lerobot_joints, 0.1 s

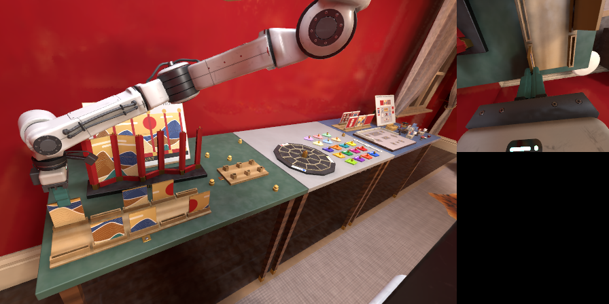R joints -41 63 -95 56 70 -72 11, 586 569 104, 0 0 -100, -100 -1 0, 4. Torso joints 600. Base. Camera -22 456 570, 72 -51 -47, -52 -85 13
{"j1.pos": -41.4, "j2.pos": 63.5, "j3.pos": -95.1, "j4.pos": 56.1, "j5.pos": 70.1, "j6.pos": -71.5, "j7.pos": 11.2, "grip.pos": 4, "t1.pos": 599.9, "forward.pos": 0.0, "left.pos": 0.0, "turn_left.pos": 0.0}

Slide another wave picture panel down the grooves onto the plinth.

{"j1.pos": -37.0, "j2.pos": 66.7, "j3.pos": -94.9, "j4.pos": 65.3, "j5.pos": 70.7, "j6.pos": -76.3, "j7.pos": 14.9, "grip.pos": 0, "t1.pos": 599.5, "forward.pos": 0.1, "left.pos": -0.1, "turn_left.pos": 0.0}
